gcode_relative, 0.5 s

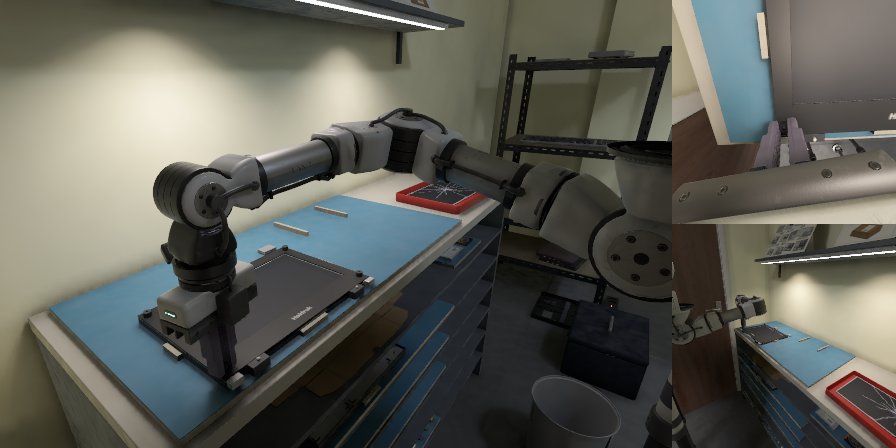R 676 267 42, 0 0 -100, 6 -100 0, 11. Base. Camera 345 513 376, 49 -79 -36, -85 -52 -2

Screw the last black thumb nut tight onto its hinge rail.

G91 G1 X-0.1 Y-0.2 Z-0.3 A0.1 B0.0 C-63.3 S7.4
